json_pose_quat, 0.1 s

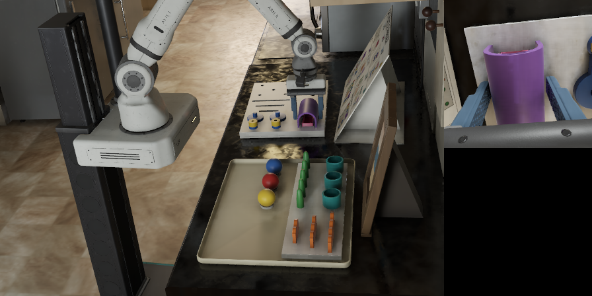R 536 108 41, 0 -1 -100, -100 -10 0, 64. Base. Camera 871 -1664 939, -29 83 -48, 96 27 -11
{"arm": {"position": [0.536, 0.108, 0.041], "rotation": [0.003, 0.741, -0.672, 0.002], "gripper": 0.064}, "base": [0.000, 0.000, 0.000]}

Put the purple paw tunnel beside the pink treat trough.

{"arm": {"position": [0.537, 0.108, 0.041], "gripper": 0.070}}
